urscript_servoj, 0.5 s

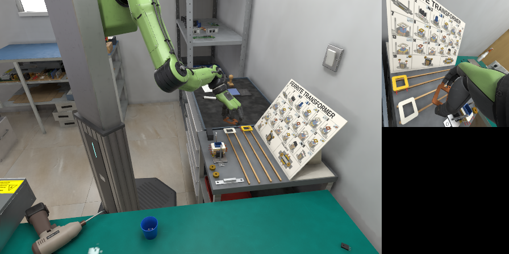R joints -25 42 107 -88 109, 278 -473 963, 3 -4 -100, -5 -100 4, 60, tips 15 6 124, 24 81 126, 6 81 125, -10 38 62. Torso joints 934. Base. Camera -527 -952 1519, 62 56 -54, 67 -74 -1
servoj([-0.4321, 0.7300, 1.8617, -1.5345, 1.9087])
rq_move(97)
set_thumb([0.015, 0.006, 0.124])
set_index([0.024, 0.081, 0.126])
set_middle([0.006, 0.081, 0.125])
set_ring([-0.010, 0.038, 0.062])
set_torso([0.934])
set_base([0.000, 0.000, 0.0000])

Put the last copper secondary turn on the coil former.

servoj([-0.4352, 0.7307, 1.8616, -1.5325, 1.9107])
rq_move(136)
set_thumb([0.016, 0.018, 0.124])
set_index([0.023, 0.075, 0.125])
set_middle([0.006, 0.076, 0.124])
set_base([0.000, 0.000, -0.2116])
